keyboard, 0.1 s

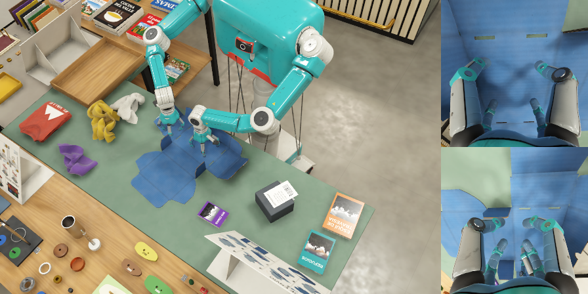R -334 1397 1070, -3 100 -3, 100 3 -1, 45, tips 0 -30 122, 27 0 122, 0 29 122, -26 0 122. L -196 1469 1022, 0 100 0, -1 0 -100, 91, tips 0 51 124, 57 0 123, 0 -54 124, -51 0 124. Base. Camera 1501, -7 82 57, 100 8 0

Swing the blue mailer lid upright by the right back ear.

R> a18 s7 k1 z3 L> z5
